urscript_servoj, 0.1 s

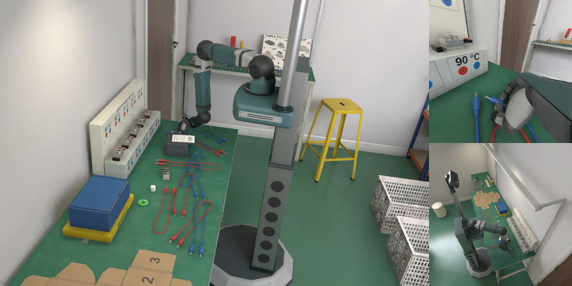R joints 31 84 105 -59 50, 504 -225 796, 55 21 -81, 36 -93 0, 1, tips 18 35 105, 18 57 107, 7 45 65. Torso joints 830. Base. Camera -49 1718 1824, 15 -87 -47, -97 -21 8
servoj([0.5412, 1.4665, 1.8281, -1.0245, 0.8744])
rq_move(253)
set_thumb([0.018, 0.035, 0.105])
set_index([0.018, 0.057, 0.107])
set_middle([0.007, 0.045, 0.065])
set_torso([0.830])
set_base([0.000, 0.000, 0.0000])

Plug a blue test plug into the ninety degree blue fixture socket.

servoj([0.5423, 1.4485, 1.8465, -1.0247, 0.8745])
rq_move(255)
set_thumb([0.019, 0.049, 0.098])
set_index([0.022, 0.045, 0.100])
set_middle([0.007, 0.045, 0.063])
set_base([0.000, 0.000, -0.0003])
